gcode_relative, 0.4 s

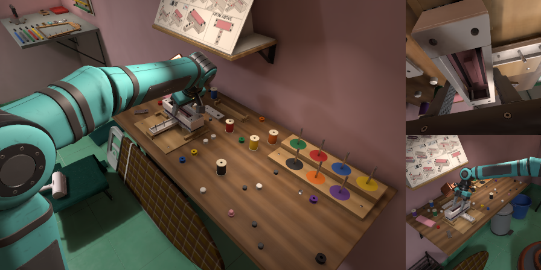R 684 322 62, 2 50 -86, -100 5 0, 57. Camera 214 -334 588, 51 59 -63, 74 -67 -3

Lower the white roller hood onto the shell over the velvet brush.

G91 G1 X0.1 Y1.4 Z-5.6 A0.0 B0.0 C0.0 S47.3
